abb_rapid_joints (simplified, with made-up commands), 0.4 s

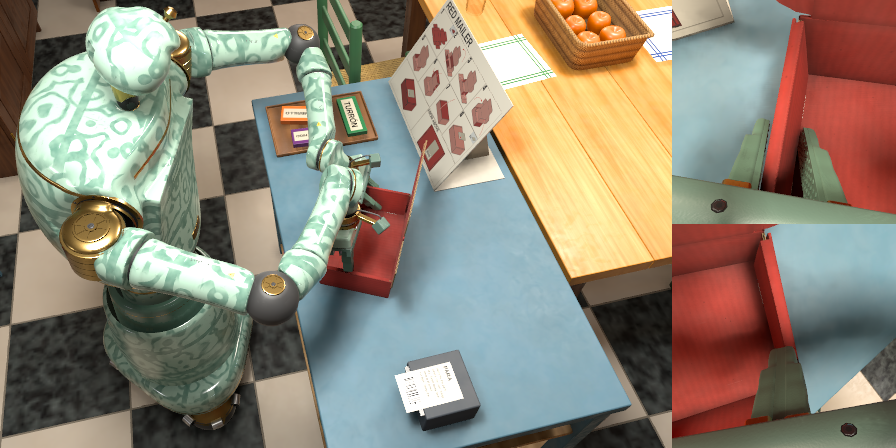R joints 95 16 -93 92 116 -124 127, 518 -84 85, 10 -28 -95, -15 -95 26, 0. L joints 91 33 -105 108 60 -87 102, 573 140 35, 60 6 -80, -17 -97 -20, 27. Torso joints 235. Base. Camera 558 -773 1213, -6 58 -82, 100 9 -1
T_ROB_R: MoveAbsJ [95.0,15.8,-92.8,92.0,116.3,-124.1,127.3], v10, fine, tool0;
T_ROB_R: g_MoveTo 0.0;
T_ROB_L: MoveAbsJ [91.0,33.4,-104.8,108.4,60.2,-87.4,102.1], v10, fine, tool0;
T_ROB_L: g_MoveTo 26.8;
Set_torso [235.2];
Set_base [0.0,0.0,0.0];

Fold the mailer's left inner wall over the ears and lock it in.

T_ROB_R: MoveAbsJ [94.0,16.0,-92.8,91.9,115.0,-123.5,126.7], v10, fine, tool0;
T_ROB_L: MoveAbsJ [91.3,33.5,-104.4,108.9,60.0,-88.4,102.7], v20, fine, tool0;
T_ROB_L: g_MoveTo 26.5;
Set_base [0.1,0.1,0.0];
